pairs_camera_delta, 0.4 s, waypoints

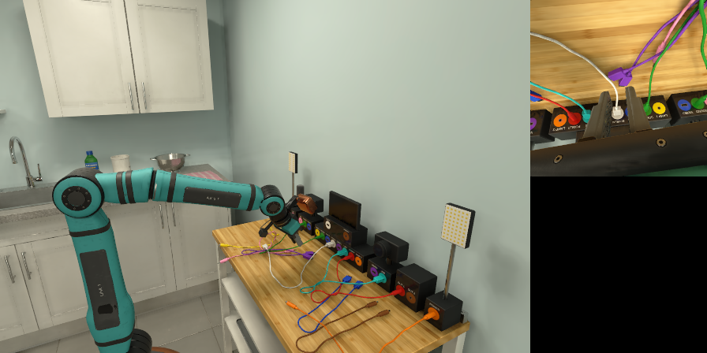R 119 242 1092, 46 73 51, -57 -21 80, 19. Camera 1482, -3 -96 -27

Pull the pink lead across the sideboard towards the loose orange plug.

position x=-121 y=-21 z=+142 rotation rx=-3.9 ry=-5.5 rz=+4.1
